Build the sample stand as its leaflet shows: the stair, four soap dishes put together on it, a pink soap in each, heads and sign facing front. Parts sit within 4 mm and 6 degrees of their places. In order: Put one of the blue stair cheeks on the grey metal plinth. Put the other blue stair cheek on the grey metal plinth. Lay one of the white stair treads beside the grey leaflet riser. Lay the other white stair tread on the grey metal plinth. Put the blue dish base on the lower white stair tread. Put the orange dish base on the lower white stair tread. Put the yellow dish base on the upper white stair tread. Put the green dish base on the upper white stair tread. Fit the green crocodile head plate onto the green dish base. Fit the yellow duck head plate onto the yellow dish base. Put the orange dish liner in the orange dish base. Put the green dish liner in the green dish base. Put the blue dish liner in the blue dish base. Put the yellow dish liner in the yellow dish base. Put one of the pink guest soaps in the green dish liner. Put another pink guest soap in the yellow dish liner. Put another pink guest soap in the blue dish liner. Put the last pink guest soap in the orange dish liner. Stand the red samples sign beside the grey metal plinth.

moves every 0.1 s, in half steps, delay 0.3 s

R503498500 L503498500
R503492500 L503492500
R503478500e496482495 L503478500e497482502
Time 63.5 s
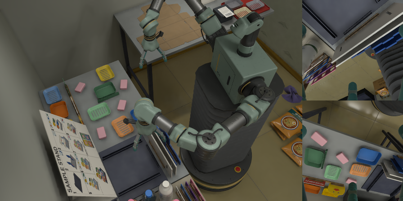C555 R489781524500600500530500405142t500418647i571541647m429541647e524695580 L484790405500600500469500595142t500582647i571459647m429459647e544736367

R503458498e496464495 L503458498e497464502
R503438498e498446494 L503440498e498446504
R503432498e498442494 L504434499e498442504
R503438500e496444495 L504440499e496446505
R503448500e491448494 L503448500e495450504
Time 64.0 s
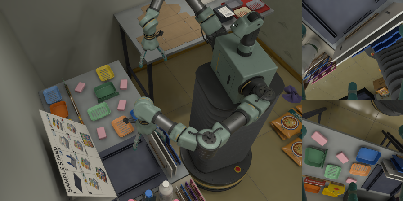C555 R489777524500600500531500405142t500418647i571541647m429541647e525691580 L484786405500600500469500595142t500582647i571459647m429459647e544732368

R503464500e486458495 L502462499e494462502
hold
hold
hold
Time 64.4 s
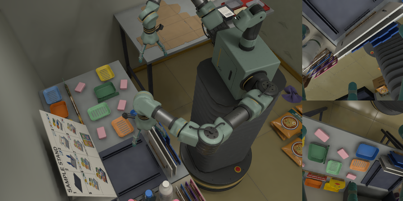C555 R489767524500600500531500405142t500418647i571541647m429541647e525682580 L484776405500600500469500595142t500582647i571459647m429459647e544723368

hold
hold
hold
Rt500504500i497498500m503498500 L523492490500494500500
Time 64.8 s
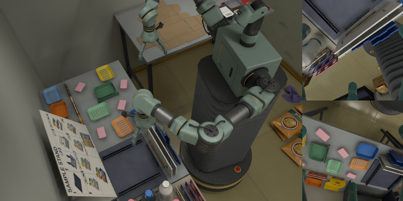C555 R489766524500600500530500405142t500418647i571541647m429541647e524680580 L484775405500600500469500595142t500582647i571459647m429459647e544722367

Rt500512500i490494500m510494500 L546486478500486500500
Ri490494500m510494500 L577478459500474500500
Rt500510499i491495499m509495499 L601472448500466500500
Rt500506500i491495500m509495500 L618468438500460500500
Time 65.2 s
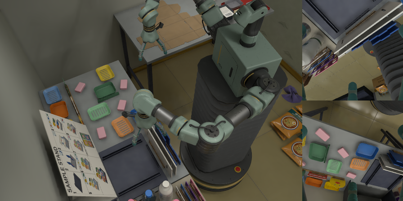C555 R489766524500600500531500405137t500423647i566538647m434538647e524680580 L486775404500600500467500594142t500582647i571459647m429459647e546722366

Rt500505500i490495500m510495500 L628466433500456500500
Rt500505500i490494500m510494500 L629464432500456500500
Rt500506500i490494500m510494500 L630466434500456500500
Rt500508500i490494500m510494500 L630464434502456499500
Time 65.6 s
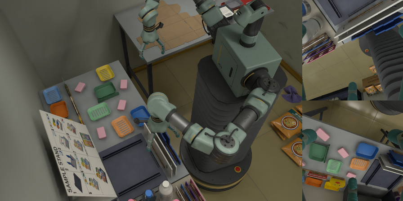C555 R489766524500600500531500405114t500434647i556532647m444532647e524680580 L501771396500600500451500587142t500582647i571459647m429459647e555721357

Rt500508500i490494500m510494500 L630466434500456497500
Rt500509500i490494500m510494500 L628466433500456497500
Rt500509500i490494500m510494500 L624466436499456498500
Rt500509500i489494500m511494500 L612468443499460498500
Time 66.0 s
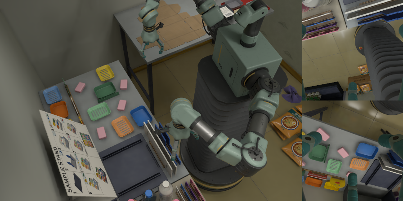C555 R489766524500600500531500405087t500443647i542524647m458524647e524680580 L524765384499600500429499570142t500582647i571459647m429459647e580720343

Rt500511500i489494500m511494500 L598474451499466498500
Rt500512500i489494500m511494500 L577480462499474498500
Rt500512500i489494500m511494500 L557484472500482500500
Rt500512500i489493500m511493500 L535488486502488499500
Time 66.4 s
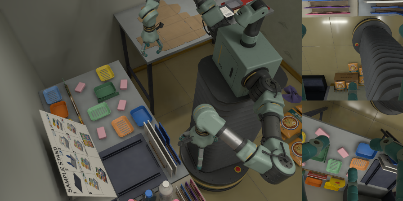C555 R489766524500600500531500405064t500453647i531518647m469518647e524680580 L541760375499600500416500554142t500582647i571459647m429459647e596721339

Rt500513500i495497500m505497500
R501498502t500513500i495497500m505497500
Rt500512500 L503498500499500498500
Rt500505498i490494496m510494496
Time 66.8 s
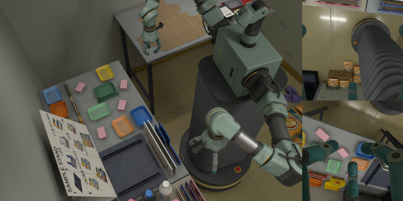C555 R489766524500600500531500405031t500471647i518510647m482510647e524680580 L550758370500600500410500544142t500582647i571459647m429459647e608722337

Rt500503499i499499499m501499499
Rt500502500
hold
hold
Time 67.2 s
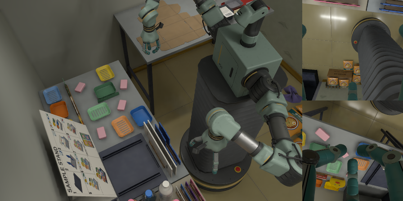C555 R489766524500600500531500405016t500481646i512507646m488507646e524680580 L550758370501600500410500544142t500582647i571459647m429459647e608722337

R504496502 L502494503
R505496504
hold
hold
hold
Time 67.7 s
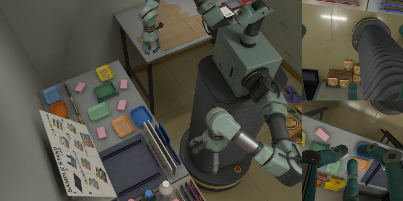C555 R489766524500600500531500405019t500483646i515508646m485508646e524680580 L550758370501600500410501544142t500582647i571459647m429459647e607721337

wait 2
R501496502497500500500
R502496503493502500500e505502506
R504494502486502498500
R507492502476504498500e522508529
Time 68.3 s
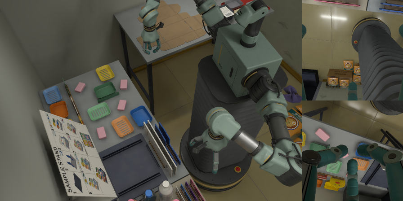C555 R490766524500600500531500405019t500483646i515508646m485508646e524680580 L550758370501600500410501544142t500582647i571459647m429459647e607721337

R507488502466506498500e531516544
R504482499457506500500e541520554
R501476494447508503500e548532567
R496470488436510506500e553542573
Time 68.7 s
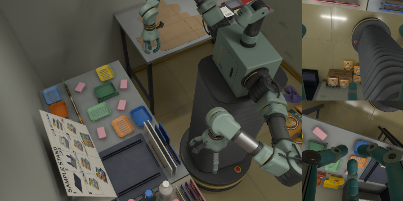C555 R490765524501600491529491405019t500483646i515508646m485508646e528682585 L550758370501600500410501544142t500582647i571459647m429459647e607721337

R488462484427514510500e556556581
R478454484420518513500e557570582
R468446484415522517500e554586582
R455440487413528521500e550600575
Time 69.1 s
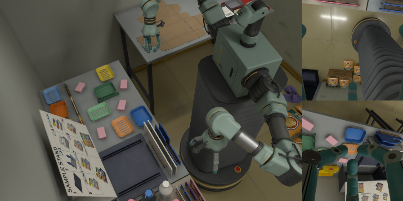C555 R490762522500594467526468409019t500483646i515508646m485508646e534685593 L550758370501600500410501544142t500582647i571459647m429459647e607722337

R441436492413532524500e539614568
R432436499413538524500e529626558
R422444506416542521500e515636546
R417458510424546515500e499640531 L503498500
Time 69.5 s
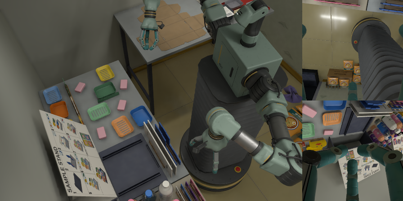C555 R485754518487569429521432430019t500483646i515508646m485508646e544698607 L550758370501600500410501544142t500582647i571459647m429459647e607721337

R416478508432546509500e482640516
R416496501441546502500e470636503
R422516489452542493500e457630490
R428536474463538488500e445620474
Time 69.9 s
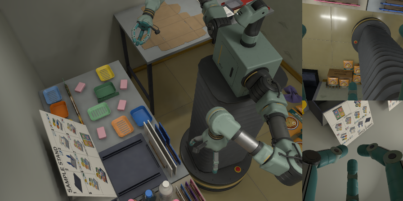C555 R470743518460523411518407468019t500483646i515508646m485508646e547724616 L550758370501600500410501544142t500582647i571459647m429459647e607721337

R440546458474530482500e438602464
R454554442484522479500e435588457
R465560431493514478500e431570452
R478564421500508477500e431560449
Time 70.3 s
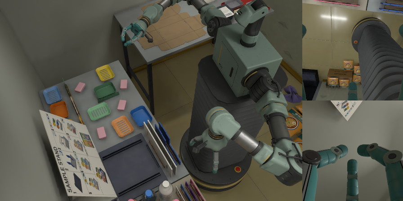C555 R456745517440502420510401490019t500483646i515508646m485508646e540743613 L550758370501600500410501544142t500582647i571459647m429459647e607721337

R489558423506504478500e437546450
R498550428508500481500e445534454
R504540436509498486500e453522461
R507530450509498488500e461512469
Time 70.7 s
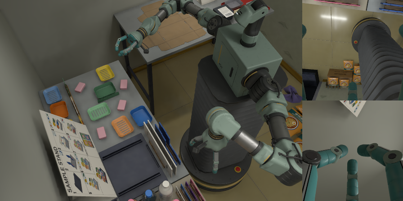C555 R449755506434506425498400494019t500483646i515508646m485508646e529754606 L550758370501600500410501544142t500582647i571459647m429459647e607722337

R508520464507498492500e472508476
R506510481e482506483
R504504492
hold
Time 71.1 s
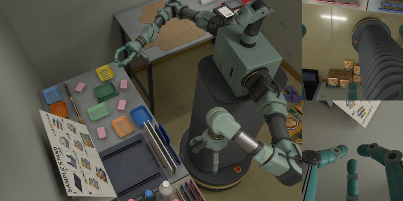C555 R449762496436515425489401489019t500483646i515508646m485508646e523757600 L550758370501600500410501544142t500582647i571459647m429459647e607722337

hold
hold
R504498499
R504502492503498498500
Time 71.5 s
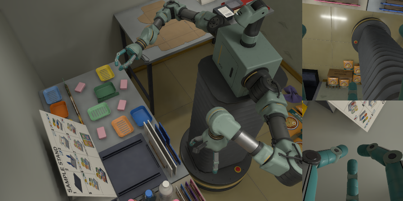C555 R450763494436517425488401488019t500483646i515508646m485508646e522757599 L550758370501600500410501544142t500582647i571459647m429459647e607721337

R507512477505496494500
R513522458508494491500
R520536434516490488500
R532546416523484487500
R547556397532476486500
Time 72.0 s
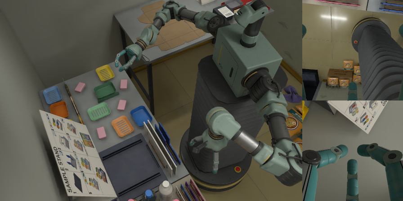C555 R450764492438519424486402486019t500483646i515508646m485508646e521757599 L550758370501600500410501544142t500582647i571459647m429459647e607721337

R565566383542470486500
R585572378553460487500
R606576382566452490500
R622578400576442495500
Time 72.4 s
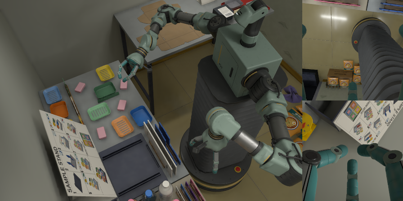C555 R457774475449536422481407469019t500483646i515508646m485508646e510758588 L550758370501600500410501544142t500582647i571459647m429459647e607721337

R630578427584436499500
R628574461590430507500e430408365
R619564495596426510500e441392366
R600552529598426513500e457382370
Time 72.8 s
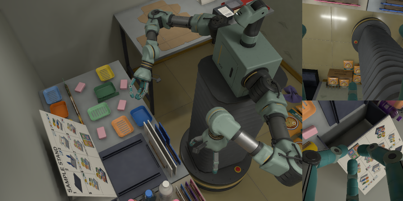C555 R475788458472567431493427432019t500483646i515508646m485508646e497751569 L550758370501600500410501544142t500582647i571459647m429459647e607721337

R578536556596430515500e471384376
R555518576594436514500e486384385
R535504586586442515500e499390396
R520490586580450512500
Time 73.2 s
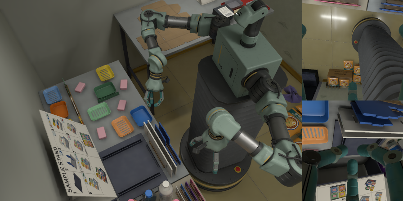C555 R492798459487591461525465410019t500483646i515508646m485508646e490738553 L550758370501600500410501544142t500582647i571459647m429459647e608722337

R508480580567460509500
R502476566553470507500
R499480548539480505500
R500488530
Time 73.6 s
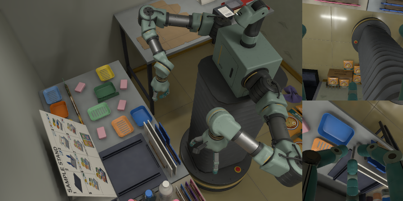C555 R497800473485599503555511417019t500483646i515508646m485508646e488720537 L550758370501600500410501544142t500582647i571459647m429459647e608722337

R501492514511496502500
hold
hold
hold
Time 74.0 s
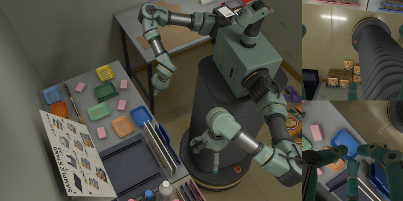C555 R497797481480595522564530429019t500483646i515508646m485508646e490711529 L550758370501600500410501544142t500582647i571459647m429459647e607722337

R501498502500500500500
B500498504
B500495510
B500490519
B501486527
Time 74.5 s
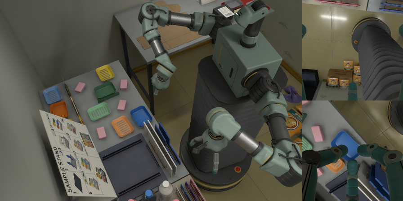C555 R497797481480595523564530429019t500483646i515508646m485508646e490710529 L551758370501600500410501544142t500582647i571459647m429459647e608722337

B501481536
B501478543
B501474550
R502498503 B502470557
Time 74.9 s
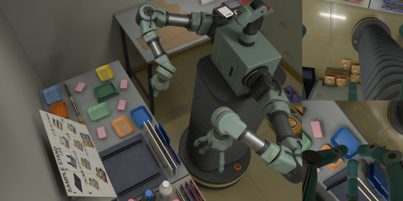C555 R495797478478595521569530434019t500483646i515508646m485508646e485710526 L557758371501600500407501537142t500582647i571459647m429459647e616721343

B503467564
B503464569
B503462574
B503460578
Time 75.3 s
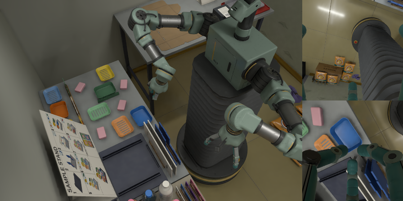C555 R493797472475595518578530446019t500483646i515508646m485508646e475710517 L571758376500600500402500522142t500582647i571459647m429459647e634721358

B504458582
B504456584
B504455587
B504455588
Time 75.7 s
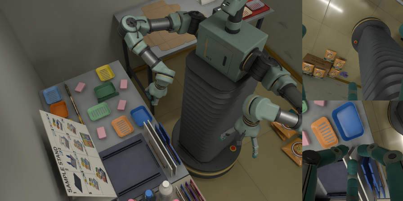C555 R491797463472595512588530465019t500483646i515508646m485508646e464710502 L588758386501600500400501500142t500582647i571459647m429459647e654721382

B504455588
B504455586
B504456585
B504457583
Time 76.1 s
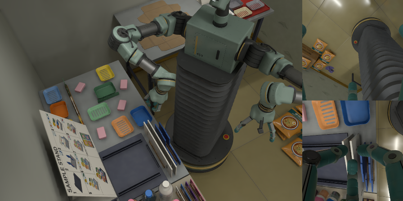C555 R491797452470595504595530488019t500483646i515508646m485508646e455710483 L604758402500600500403501475142t500582647i571459647m429459647e669722414

B504459580
B504461576
B503463572
B503466566
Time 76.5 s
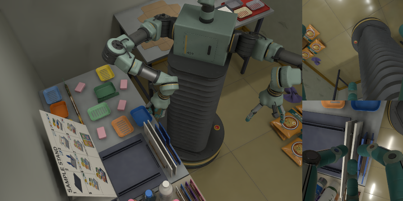C555 R493797443470595498595530508019t500483646i515508646m485508646e452710468 L614758418500600500411500455142t500582647i571459647m429459647e675722440

B502469560
B502473553
B501476547
B501480539
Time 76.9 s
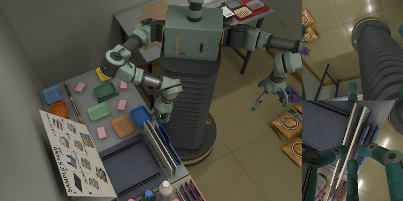C555 R498797434471595491591530529019t500483646i515508646m485508646e452710447 L621758437500600500423501437142t500582647i571459647m429459647e675722475

B501484531
B501488522
B500492514
hold
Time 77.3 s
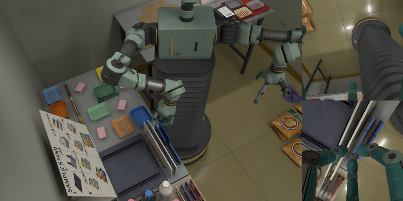C555 R501797430472595488587530539019t500483646i515508646m485508646e454710438 L623758447500600500431501428142t500582647i571459647m429459647e672722492

hold
hold
hold
hold
